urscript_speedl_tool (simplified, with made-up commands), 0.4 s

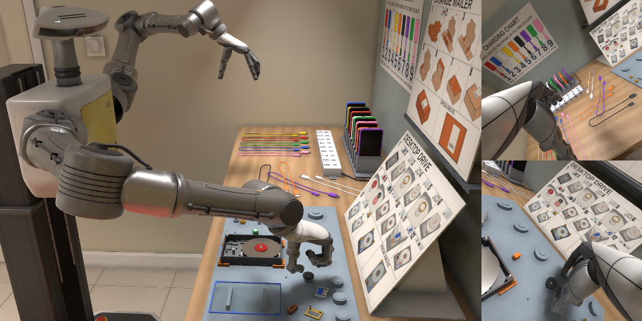R 139 611 845, 5 100 2, 95 -6 30, 15, tips 16 28 122, 18 72 123, 7 47 80, -11 44 71. L -18 327 1558, 0 100 0, -100 0 9, 104, tips 9 10 133, 25 -112 135, 6 -113 135, -11 -113 131. Base. Camera 662, -1 38 92, 100 2 0

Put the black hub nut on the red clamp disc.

right: speedl(in_tool([0.019, -0.001, 0.043, 0.00, 0.00, 0.00]), a=5)
right: rq_move(219)
right: set_thumb([0.001, -0.008, 0.003])
right: set_index([-0.002, 0.009, 0.002])
right: set_middle([0.000, 0.000, 0.000])
right: set_ring([0.000, 0.000, 0.007])
left: speedl(in_tool([0.000, 0.000, 0.000, 0.00, 0.00, 0.00]), a=5)
left: rq_move(0)
left: set_thumb([0.000, 0.000, 0.000])
left: set_index([0.000, 0.000, 0.000])
left: set_middle([0.000, 0.000, 0.000])
left: set_ring([0.000, 0.000, 0.000])
set_base([0.000, 0.000, 0.000])
